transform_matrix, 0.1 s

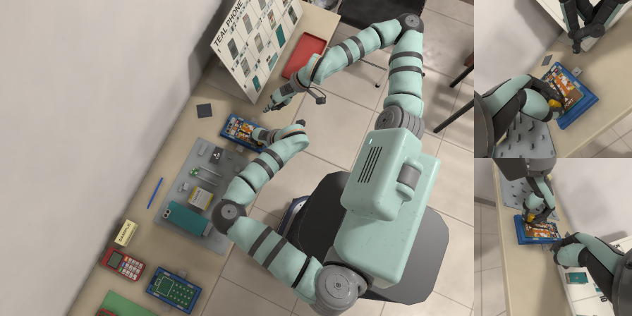R 416 -241 67, 0 1 -100, 78 62 0, 0, tips 26 67 76, 18 88 104, 4 34 54. L 424 -113 33, 0 0 -100, -100 -1 0, 11, tips 13 -27 104, 20 -52 105, 6 -49 106. Base. Camera 302 305 1257, 13 -26 -96, -90 -44 0
right matrix: -0.625 0.781 -0.001 0.416 0.781 0.625 0.007 -0.241 0.006 0.004 -1.000 0.067; gripper: 0.000; thumb: 0.026 0.067 0.076; index: 0.018 0.088 0.104; middle: 0.004 0.034 0.054
left matrix: 0.005 -1.000 0.003 0.424 -1.000 -0.005 -0.002 -0.113 0.002 -0.003 -1.000 0.033; gripper: 0.011; thumb: 0.013 -0.027 0.104; index: 0.020 -0.052 0.105; middle: 0.006 -0.049 0.106
base: 0.000 0.000 0.000

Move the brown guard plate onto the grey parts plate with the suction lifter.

right thumb: 0.026 0.068 0.076; index: 0.018 0.090 0.103; middle: 0.004 0.033 0.054
left matrix: 0.005 -1.000 0.003 0.424 -1.000 -0.005 -0.003 -0.113 0.003 -0.003 -1.000 0.033; thumb: 0.013 -0.026 0.104; index: 0.020 -0.048 0.105; middle: 0.005 -0.051 0.105
